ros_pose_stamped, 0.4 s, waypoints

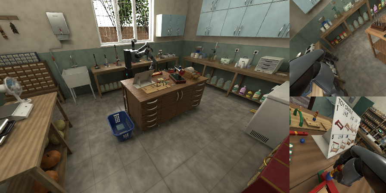R 213 -483 117, -7 -7 -100, -87 -49 10, 5, tips 17 37 123, 25 60 125, 6 55 124, -14 43 56. L 618 174 410, 0 0 -100, -100 0 0, 96, tips 17 13 122, 29 -106 123, 6 -107 125, -18 -107 121. Base. Camera -999 -2328 895, 41 74 -53, 87 -50 -2
right_pose: {position: {x: 0.2126, y: -0.4831, z: 0.1165}, orientation: {x: 0.862, y: -0.505, z: -0.015, w: 0.047}}
right_gripper: {position: 0.0046}
right_thumb: {thumb_x: 0.0167, thumb_y: 0.0366, thumb_z: 0.1227}
right_index: {index_x: 0.0247, index_y: 0.0602, index_z: 0.1252}
right_middle: {middle_x: 0.0056, middle_y: 0.0553, middle_z: 0.1238}
right_ring: {ring_x: -0.0136, ring_y: 0.0429, ring_z: 0.0562}
left_pose: {position: {x: 0.6180, y: 0.1738, z: 0.4102}, orientation: {x: 0.707, y: -0.707, z: 0.000, w: 0.000}}
left_gripper: {position: 0.0960}
left_thumb: {thumb_x: 0.0169, thumb_y: 0.0126, thumb_z: 0.1220}
left_index: {index_x: 0.0291, index_y: -0.1060, index_z: 0.1235}
left_middle: {middle_x: 0.0056, middle_y: -0.1069, middle_z: 0.1246}
left_ring: {ring_x: -0.0180, ring_y: -0.1070, ring_z: 0.1210}
base: {forward: 0.0000, left: 0.0000, turn_left: 0.000}

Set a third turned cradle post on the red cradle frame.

right_pose: {position: {x: 0.2128, y: -0.4833, z: 0.1097}, orientation: {x: 0.862, y: -0.505, z: -0.013, w: 0.040}}
right_gripper: {position: 0.0000}
right_thumb: {thumb_x: 0.0210, thumb_y: 0.0604, thumb_z: 0.1125}
right_index: {index_x: 0.0227, index_y: 0.0413, index_z: 0.1172}
right_middle: {middle_x: 0.0056, middle_y: 0.0457, middle_z: 0.1188}
right_ring: {ring_x: -0.0134, ring_y: 0.0425, ring_z: 0.0564}
left_pose: {position: {x: 0.6180, y: 0.1739, z: 0.4102}, orientation: {x: 0.707, y: -0.707, z: 0.000, w: 0.000}}
